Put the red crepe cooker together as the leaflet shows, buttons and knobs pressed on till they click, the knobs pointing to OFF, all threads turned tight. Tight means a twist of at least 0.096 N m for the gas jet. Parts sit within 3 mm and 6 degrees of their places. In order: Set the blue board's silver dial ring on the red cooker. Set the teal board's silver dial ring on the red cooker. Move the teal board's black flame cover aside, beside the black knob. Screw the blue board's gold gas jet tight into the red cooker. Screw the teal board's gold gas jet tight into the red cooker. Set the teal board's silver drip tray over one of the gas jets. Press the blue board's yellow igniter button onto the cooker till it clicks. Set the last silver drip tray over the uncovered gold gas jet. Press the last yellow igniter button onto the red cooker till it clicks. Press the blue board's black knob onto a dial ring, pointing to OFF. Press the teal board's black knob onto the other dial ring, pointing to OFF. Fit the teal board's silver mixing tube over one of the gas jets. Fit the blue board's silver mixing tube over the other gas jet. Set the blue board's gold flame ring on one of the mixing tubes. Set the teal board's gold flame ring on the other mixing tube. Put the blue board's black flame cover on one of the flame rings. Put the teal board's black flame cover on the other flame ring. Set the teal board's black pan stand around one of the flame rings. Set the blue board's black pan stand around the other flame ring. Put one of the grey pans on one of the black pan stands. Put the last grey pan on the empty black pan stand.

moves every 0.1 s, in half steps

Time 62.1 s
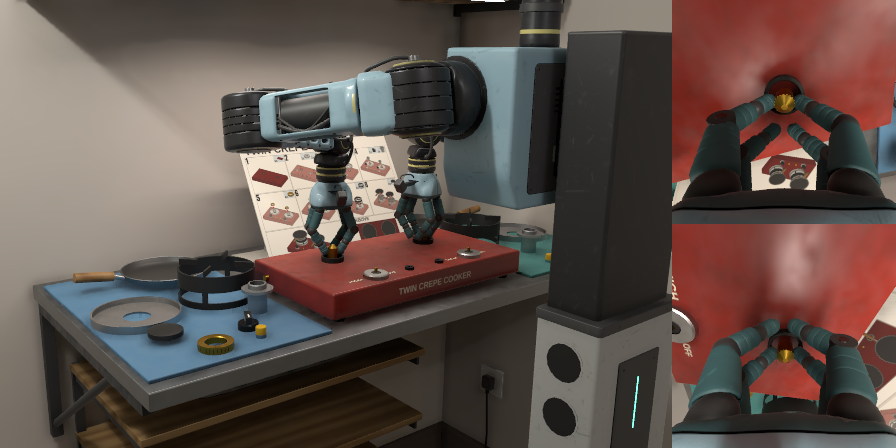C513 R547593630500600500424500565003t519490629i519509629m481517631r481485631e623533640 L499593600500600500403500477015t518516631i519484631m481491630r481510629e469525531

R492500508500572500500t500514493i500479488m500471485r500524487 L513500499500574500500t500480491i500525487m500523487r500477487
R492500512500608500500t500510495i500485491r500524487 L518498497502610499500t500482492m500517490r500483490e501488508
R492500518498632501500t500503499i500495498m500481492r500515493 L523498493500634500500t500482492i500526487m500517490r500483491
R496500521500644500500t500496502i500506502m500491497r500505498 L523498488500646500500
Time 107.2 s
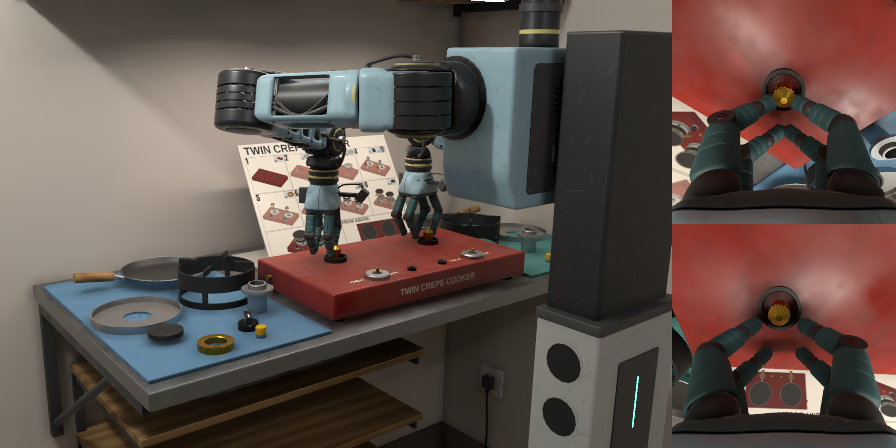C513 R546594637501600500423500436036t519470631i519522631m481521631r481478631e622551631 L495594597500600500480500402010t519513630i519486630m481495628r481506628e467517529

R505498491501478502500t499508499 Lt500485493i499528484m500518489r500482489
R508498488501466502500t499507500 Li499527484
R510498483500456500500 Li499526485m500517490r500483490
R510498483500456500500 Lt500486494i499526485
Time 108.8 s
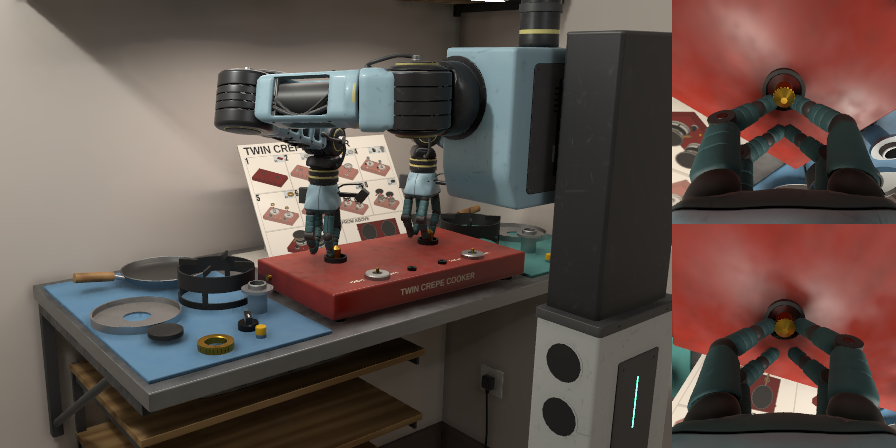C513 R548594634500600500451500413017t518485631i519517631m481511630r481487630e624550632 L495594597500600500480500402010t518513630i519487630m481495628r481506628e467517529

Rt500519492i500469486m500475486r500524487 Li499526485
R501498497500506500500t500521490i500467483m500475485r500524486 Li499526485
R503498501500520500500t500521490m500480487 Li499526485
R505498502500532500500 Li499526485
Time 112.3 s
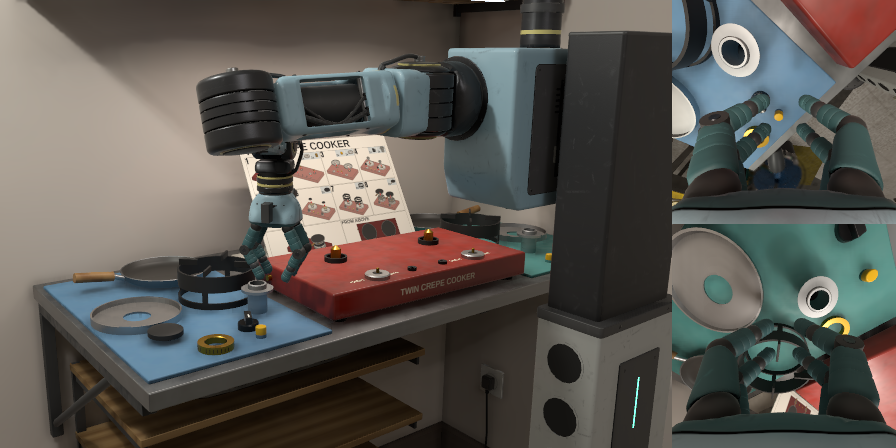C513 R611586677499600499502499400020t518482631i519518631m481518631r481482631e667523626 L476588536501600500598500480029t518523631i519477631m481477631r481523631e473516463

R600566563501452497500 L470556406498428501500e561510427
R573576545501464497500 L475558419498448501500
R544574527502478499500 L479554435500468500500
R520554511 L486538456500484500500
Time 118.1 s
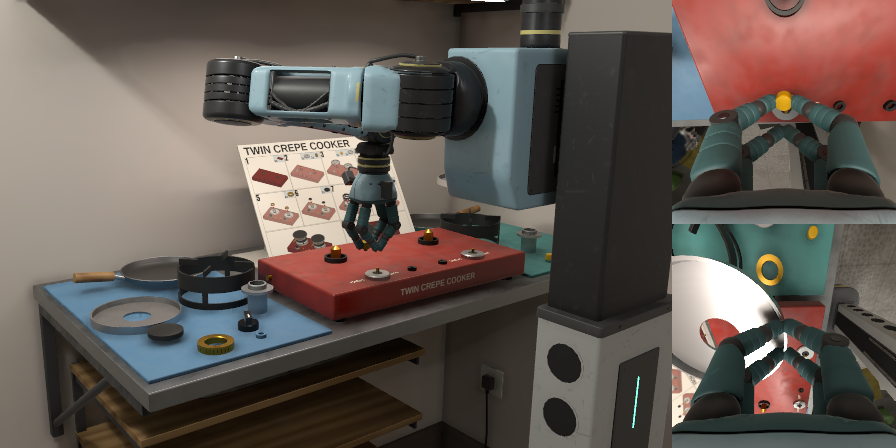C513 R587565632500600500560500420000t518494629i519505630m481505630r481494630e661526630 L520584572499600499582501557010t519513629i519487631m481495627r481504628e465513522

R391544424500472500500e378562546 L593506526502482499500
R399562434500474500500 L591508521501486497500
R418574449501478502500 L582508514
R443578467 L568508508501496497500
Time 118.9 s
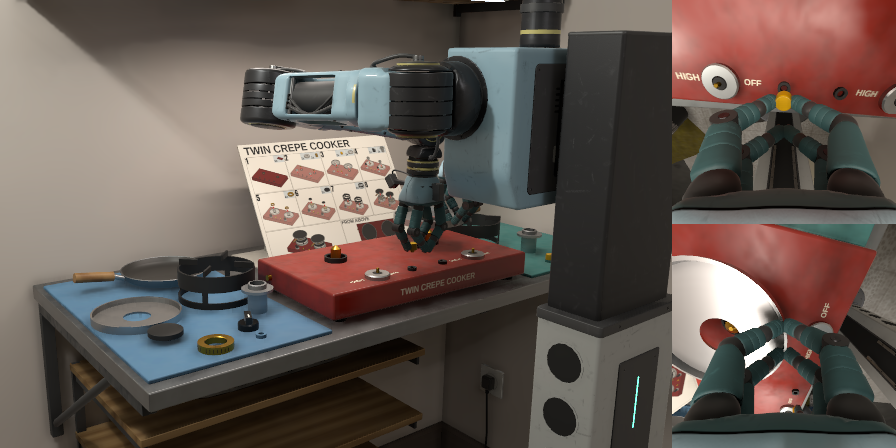C513 R566583620500600500573500432000t518494629i519505630m481505630r481494630e639540636 L542586577500600499576501565010t519513629i519487631m481495627r481504628e475517543

hold
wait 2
Lt500469481i501547458
hold
hold
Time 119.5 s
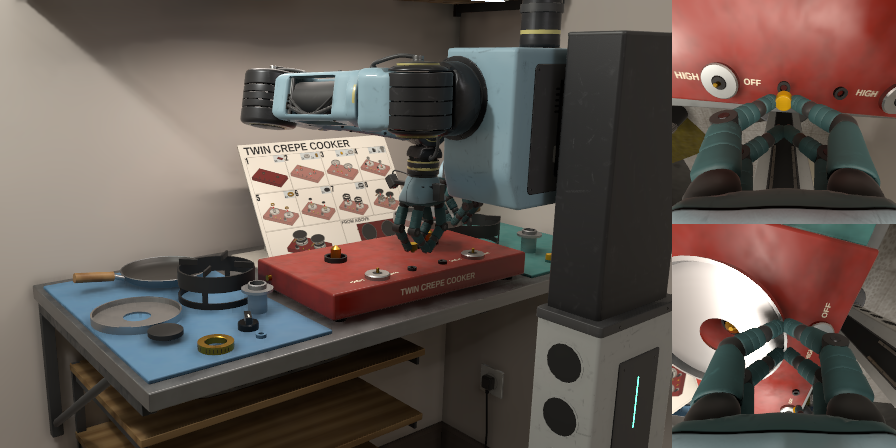C513 R566583620500600500573500432000t518494629i519505630m481505630r481494630e639540635 L542586577500600499576501565010t519513629i519487631m481495627r481504628e475517543

R500520496499498503500 L498514496502500499500
R502540495498498505500 L500528496
R502556495 L500538496
R501558497 L501540497
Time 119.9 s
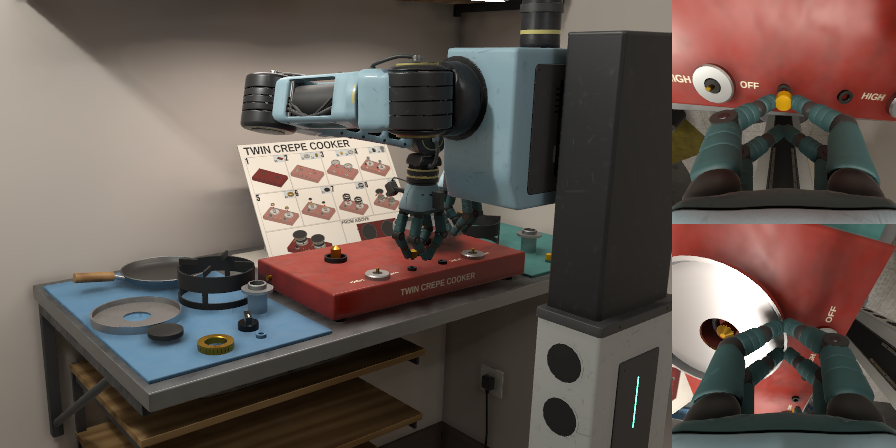C513 R566589619498600499574501432000t518494629i519505630m481505630r481494630e641541634 L542591577500600500576500565010t519513629i519487631m481495627r481504628e475519543

R501550497 L501534497
R501538497t501523485i500463470m500463470r500536471 L499526498
R501522497t500508496i500485493m500485493r500514493 L499516498
Rt500499500i500501500m500501500r500499500 Lt500470482i501547458
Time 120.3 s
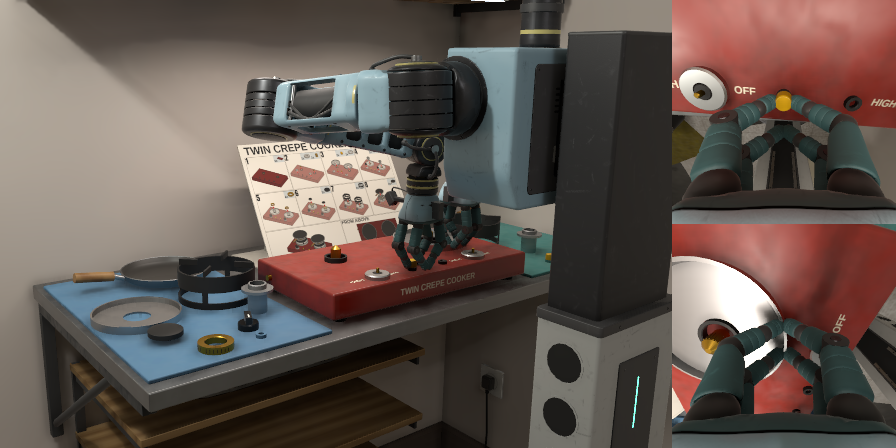C513 R566595619498600499573501432000t518493629i519506631m481506631r481493630e642543633 L542595577500600500576500565010t519513629i519487631m481495627r481504628e476521543

Rt500497500i500503500m500503500r500497500
R499500498t500496500i500505500m500505500r500496500
Rt500492501i500509500m500509500r500493500
Rt501491501m500509500r500492500
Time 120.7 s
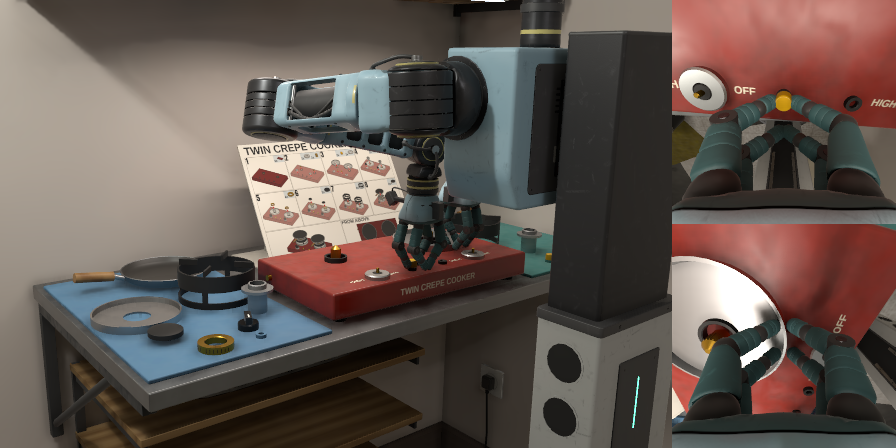C513 R566595619498600499573501432009t518488630i519512631m481512631r481488630e642543633 L542595577500600500576500565010t519513629i519487631m481495627r481504628e476521543

Rt501491502m500506500r500492501
Rt501492501i500502500m500502500r500497500
Rt500494501 L499506498
Rt500495501r500501500 L499512498
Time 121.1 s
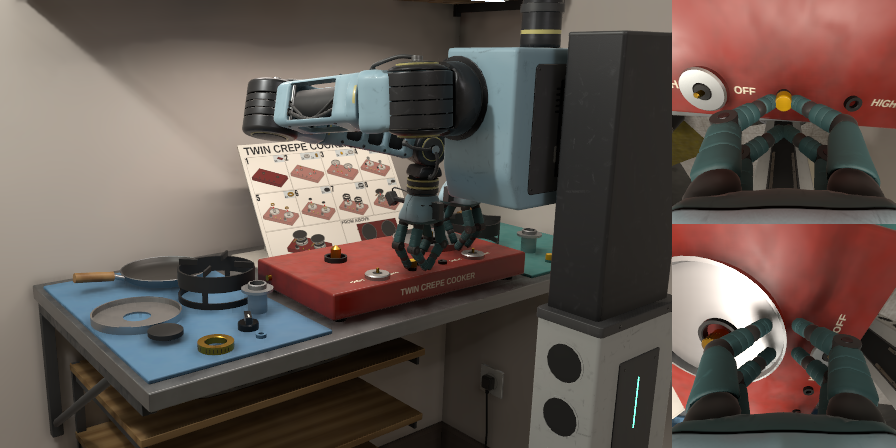C513 R566595619498600499573501432020t519480631i519516631m481516631r481483631e642543633 L542595577500600500576500565010t519513629i519487631m481495627r481504628e476521543

L499518498
Rt500498501 L499520498
Rt500499501 L499522498t500468479i500546460
Rt500500501 L499522498
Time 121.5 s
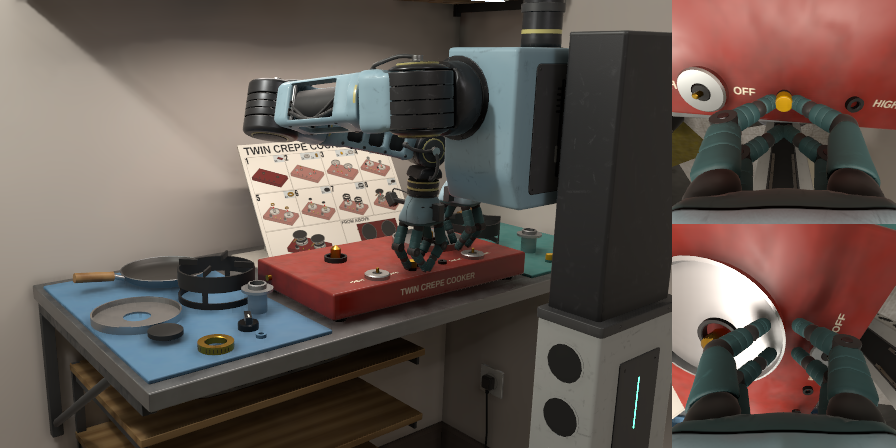C513 R566595619498600500573501432021t519479631i519516631m481516631r481484631e642543633 L542595577499600501576500565010t519513629i519487630m481495627r481504628e476521543

Rt499502501 L501522497i500547459m500536466r500463465
hold
Rt499502500 L500518496
Rt500502500 L500512496
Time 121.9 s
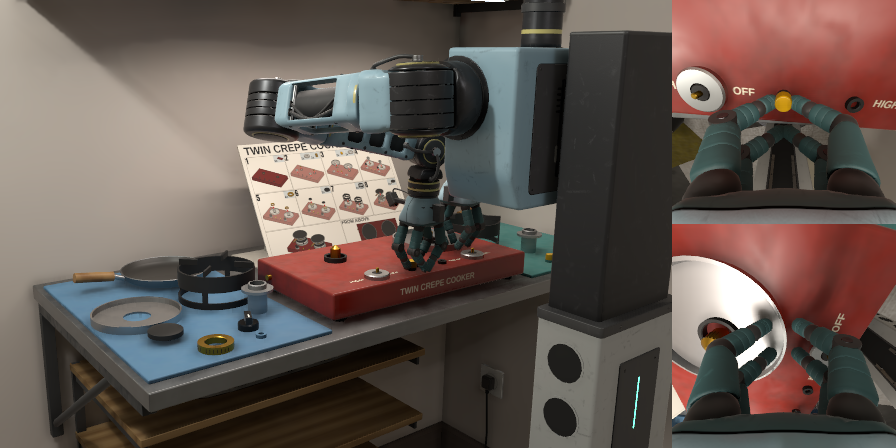C513 R566595619498600500573502432019t518481632i519516631m481516631r481484631e642543633 L542596577498600502576500565010t519512629i519487630m481495627r481504628e476522544

Rt500502500 L500504496
Rt500503500 L500498496
L500496494
hold
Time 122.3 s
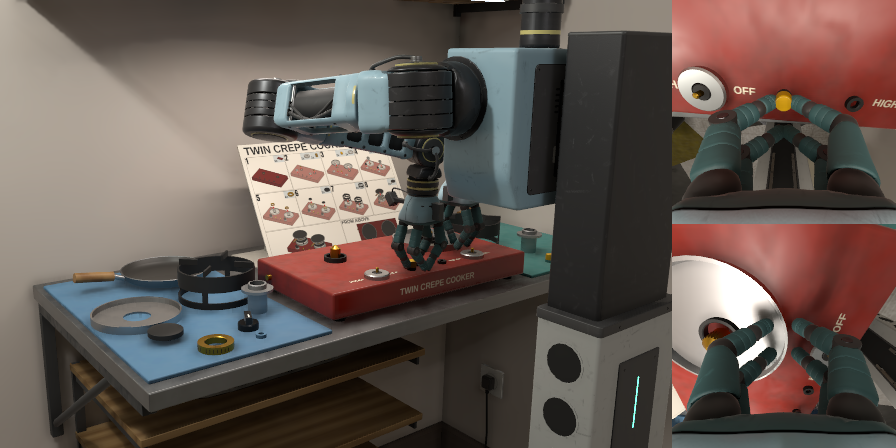C513 R566595620497600500574502432018t518482632i519516631m481516631r481484631e642543633 L541595577499600500576500565010t519513629i519487630m481495627r481504628e476521544

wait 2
Rt500502499 Lt500471483i500543468m500532474r500467473
L502498495t500476487i500537475m500526481r500473480
L502496495t500481491i500530483m500519488r500480487
L502494495t500487495i500522490m500512494r500488493
L500492496t500493498i500514495m500504499r500496498
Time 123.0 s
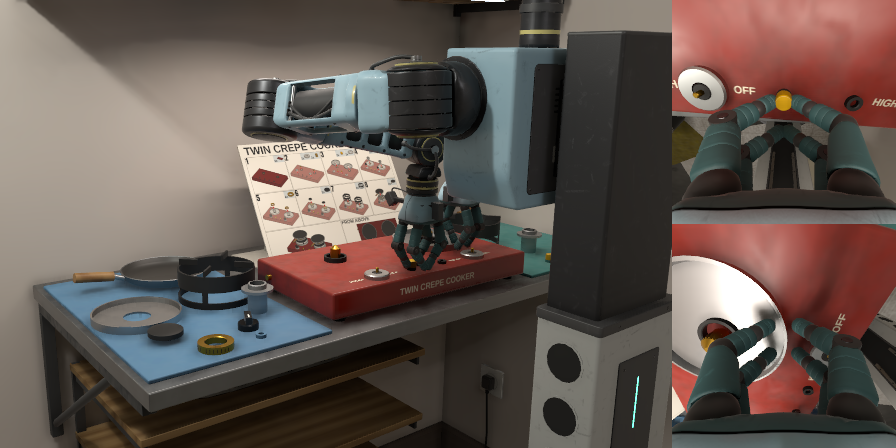C513 R566595620498600500574501432016t518484631i519516631m481516631r481484631e642543633 L542595577500600500576500565011t519513630i519486631m481495628r481505628e476521543

Rt501500500 L500490496t500494499i500511497m500501500r500499500
Lt500495499i500509497m500499500r500501500
L502492495t500496499i500507498m500498501r500502501
Rt500500501 Li500506498m500497501r500502501
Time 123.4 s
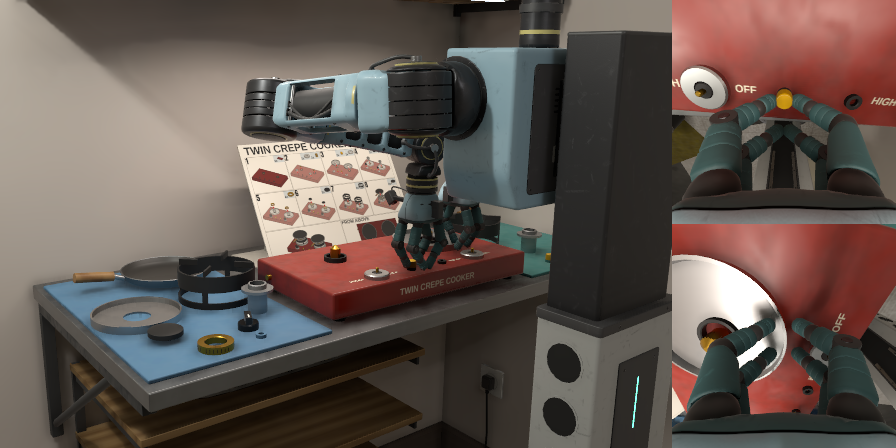C513 R566595619498600499574501432016t519484631i519516631m481516631r481484631e642543633 L542594577500600500576500565013t519515631i519486632m481492629r481507629e476521543

Lt500497499i500505498m500497501r500502501
Rt500499501 Li500504498m500497501r500503501
hold
Lt499498499i500503499m500498501
Lr500502501
Rt499499500
Lm500499500
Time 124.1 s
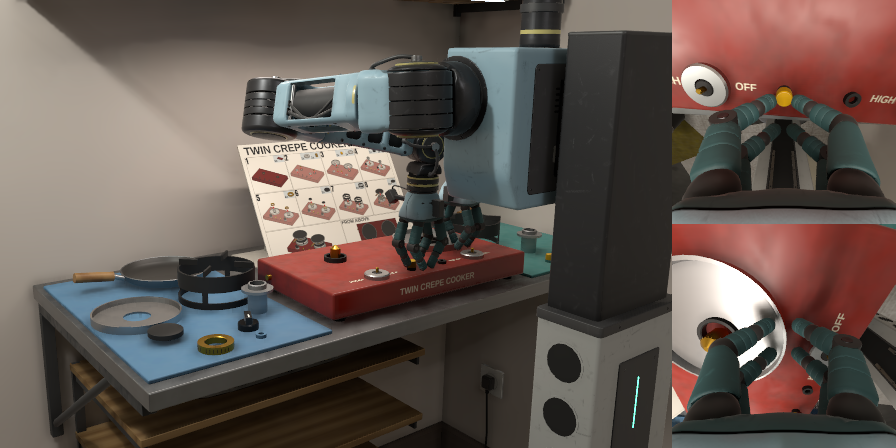C513 R566595619498600500573501432017t519483631i519516631m481516631r481484631e642543633 L542594577500600500576500565014t518515631i519485632m481489630r481511631e476521543

hold
Rt500498500 Lm500499500
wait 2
R500486496t500498501 Lt500499500i500502500
R501472497t500491501i500507500m500507500r500493500 L498494496t500499500i500499500
R509456501t500493500 L494472496t500502500i500498500m500498500r500502500
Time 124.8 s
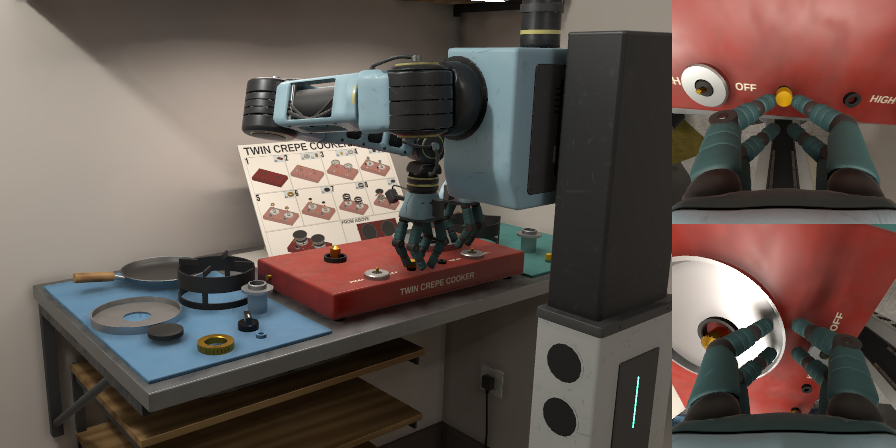C513 R566594619498600499573501432021t519480631i519517631m481517631r481483631e642543633 L542594577500600500576500565015t518515631i519484632m481488630r481511631e476521543

R517448504t500496500 L484452494t500501500i500499500m500499500r500501500
R534454508 L459444485t500503500i500497500m500497500r500504500
R551466513t500501500 L429452475t500502500m500496500r500505500
R569482521499500498500 L399466466500498500500i500498499e443470400
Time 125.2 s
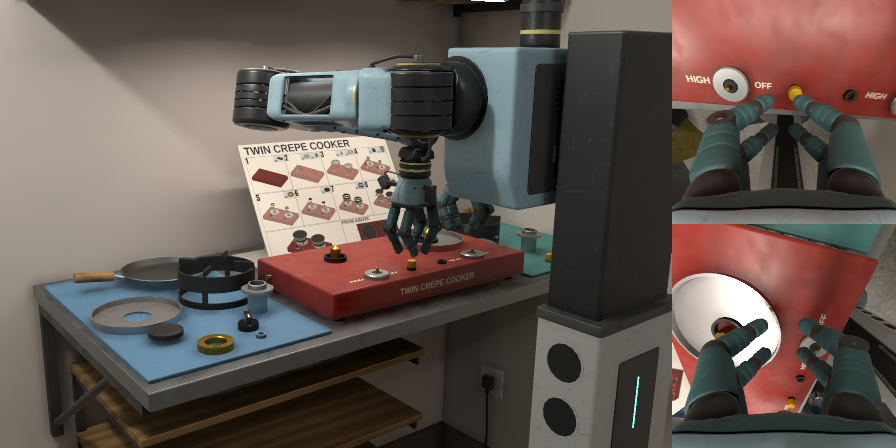C513 R571586621497600499573501432031t519476631i519523631m481523631r481477631e647538634 L536586575500600500576500565019t518518631i519482632m481485630r481515631e471516537

R582492525 L377480460500496500500i500500499r500503500e443476372
R591498527 L367490456m500498501e451482360
R594502528501500497500 L362496453498494501500
R597506529 L361500452
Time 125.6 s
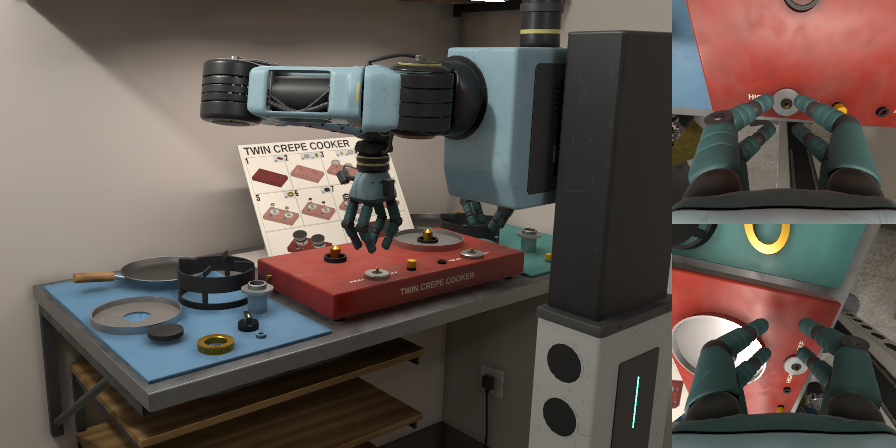C513 R585586626498600499573501432030t519477631i519523631m481523631r481477631e662528629 L516583569501600500575499566020t518518631i519482631m481482631r481517631e463513515

R595508530501500497500 L359502452499494503500
R595512530 L359504452
R595518530501500497500 L359504452499496503500
R592526529 L359504452499496503500
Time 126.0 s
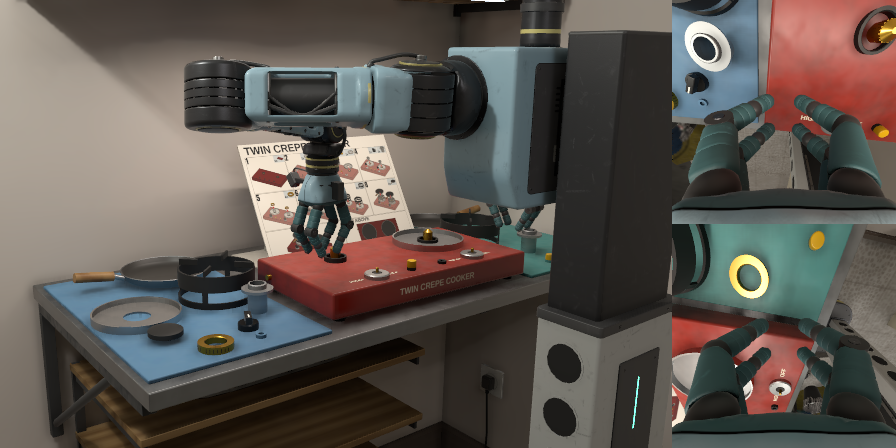C513 R600588631499600499573500432030t519477631i519523631m481523631r481477631e675515620 L493583562501600500573499568020t518518631i519482631m481482631r481517631e462514493

R589534528 L359504452499494503500
R582540525501500497500 L359506452
R572544522 L359508452498496501500
R557542517 L357510453500496500500
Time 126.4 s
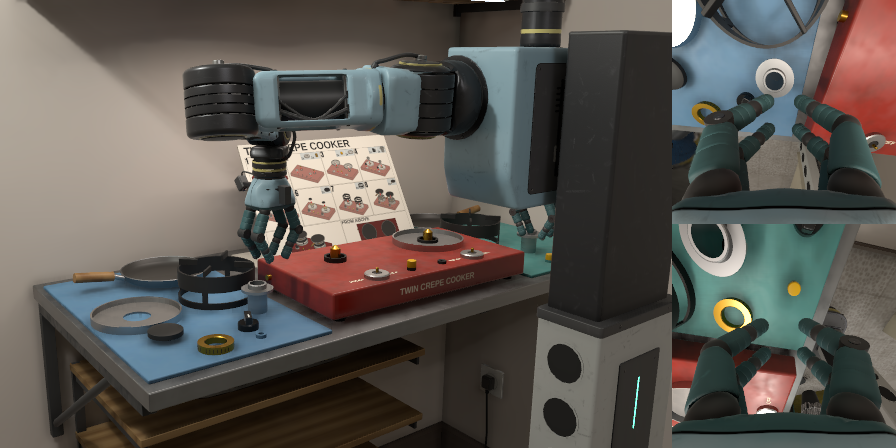C513 R614594636499600499573500432030t519477631i519523631m481523631r481477631e679506613 L470584554501600500571500570020t518518631i519482631m481482631r481517631e465515479

R542536513 L358512455501496502500
R526522506 L360514454501494502500
L359518452499494503500
L359522452
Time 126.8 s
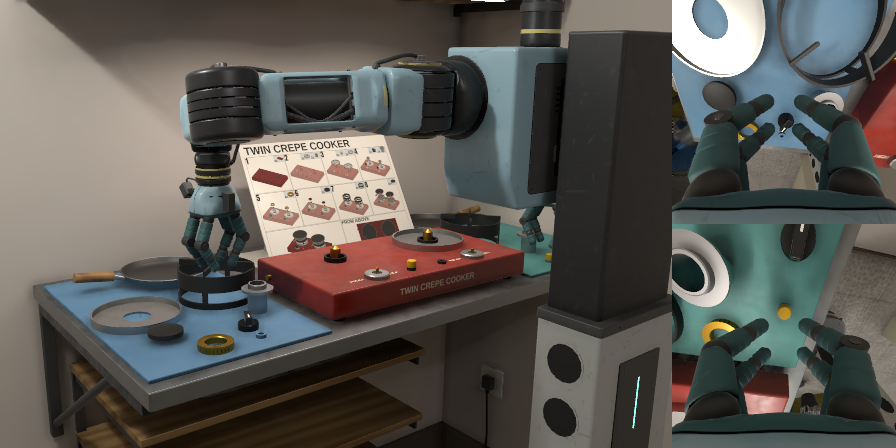C513 R620599638500600499573500432030t519477631i519523631m481523631r481477631e680504612 L447586547501600500569499572020t518518631i519482631m481482631r481517631e467515474

L360526454499496503500
R499500498 L362530455499496503500e486500530
L364536455499496503500e485500541
L365540456500496504500
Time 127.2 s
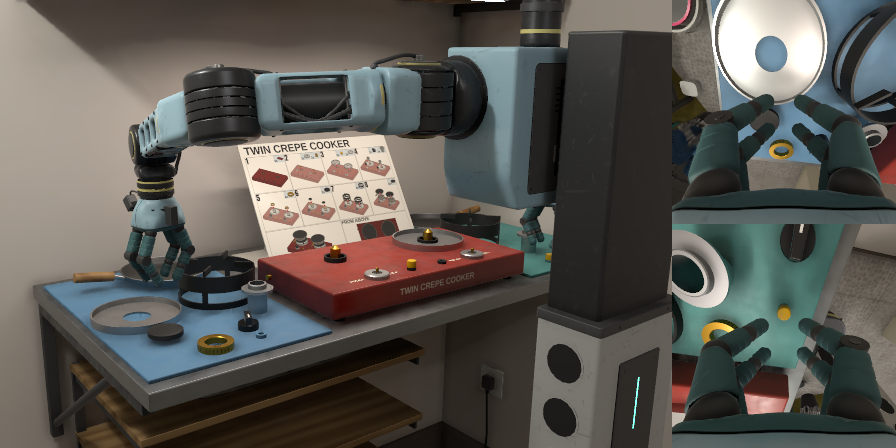C513 R620599638500600500573500432030t519477631i519523631m481523631r481477631e680504612 L425591540502600500567499574020t518518631i519482631m481482631r481517631e466516478

L372544458500496504500
L389544462
L410538470
L442526481
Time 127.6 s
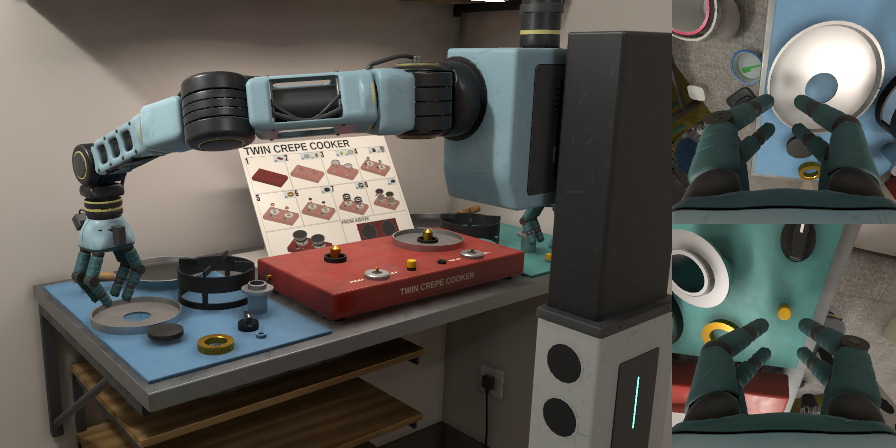C513 R619599638500600500573500432030t519477631i519523631m481523631r481477631e680504612 L406598534501600500566499575020t518518631i519482631m481482631r481517631e463518489

hold
hold
hold
hold
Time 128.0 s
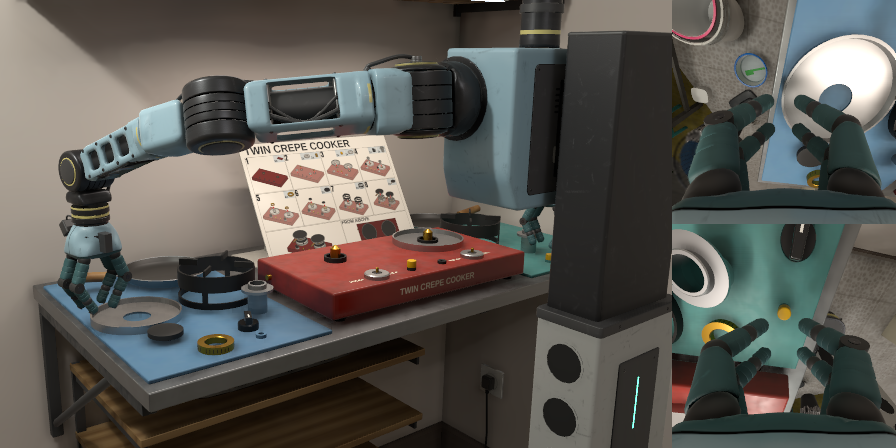C513 R620599638500600500573500432030t519477631i519523631m481523631r481477631e680504612 L402599533500600500566500575020t518518631i519482631m481482631r481517631e462519492

hold
hold
hold
R502500499
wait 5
R501514497 L500514500
